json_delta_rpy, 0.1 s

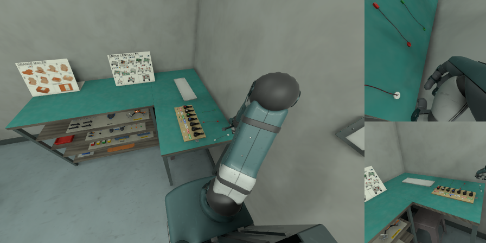R 431 -320 58, -13 -24 -96, 94 -34 -4, 11, tips 17 29 106, 18 65 108, 6 44 74. Base. Head -14 49. Camera 16 154 746, 64 -16 -75, -25 -97 0

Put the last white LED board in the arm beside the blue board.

{"arm": {"position": {"x": -0.3, "y": 3.0, "z": -10.1}, "rotation": {"roll": -0.1, "pitch": 0.1, "yaw": 0.4}}}
